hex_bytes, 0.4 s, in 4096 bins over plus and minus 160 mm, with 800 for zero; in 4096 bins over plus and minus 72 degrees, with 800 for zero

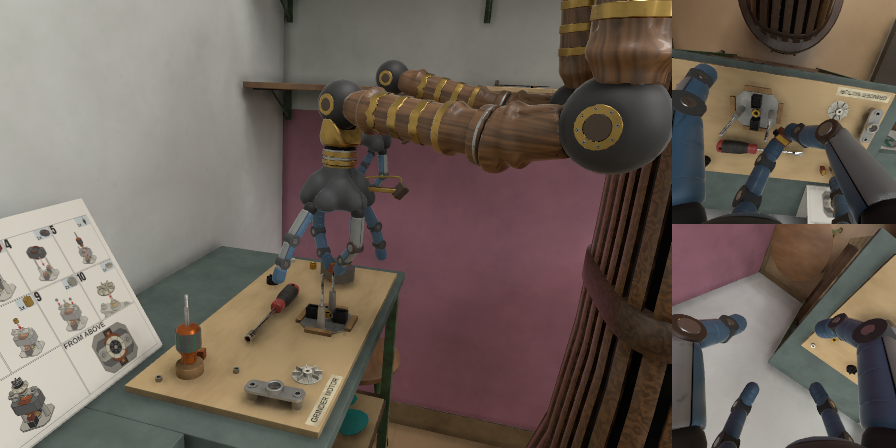R 43 226 1282, -33 91 26, -51 7 -86, 123, tips 0 -76 179, 66 0 179, 0 67 179, -66 0 179. L 9 308 825, -1 100 0, 60 0 -80, 9, tips 0 15 178, 116 0 177, 0 -14 178, -116 0 177. Base. Camera 471, 1 27 96, 100 -4 0

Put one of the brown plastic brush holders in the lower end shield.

80080080080080080076780083D8007C68007F48007C87F483A8007F48346937B67F98079BFFFF8008008008008008008007F880E800800800800800800
